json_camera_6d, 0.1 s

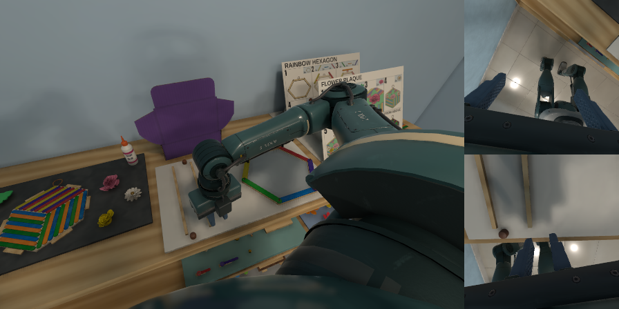R -36 163 507, 1 74 67, 85 -36 39, 26. L -327 172 97, 0 74 67, 75 -44 49, 110. Base. Head -41 42. Camera 525, 0 -74 -67
{"right": {"position": [-0.036, 0.163, 0.507], "rotation": [-0.531, -0.569, 0.628, 0.847, -0.362, 0.389], "gripper": 0.026}, "left": {"position": [-0.327, 0.172, 0.097], "rotation": [-0.660, -0.504, 0.557, 0.752, -0.443, 0.489], "gripper": 0.110}, "base": [0.000, 0.000, 0.000], "head": [-0.721, 0.736]}

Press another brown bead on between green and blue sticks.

{"right": {"position": [-0.082, 0.179, 0.496], "rotation": [-0.610, -0.532, 0.587, 0.792, -0.414, 0.448], "gripper": 0.026}, "left": {"position": [-0.327, 0.173, 0.097], "rotation": [-0.660, -0.504, 0.558, 0.752, -0.444, 0.488], "gripper": 0.110}, "base": [0.000, 0.000, 0.000], "head": [-0.720, 0.736]}
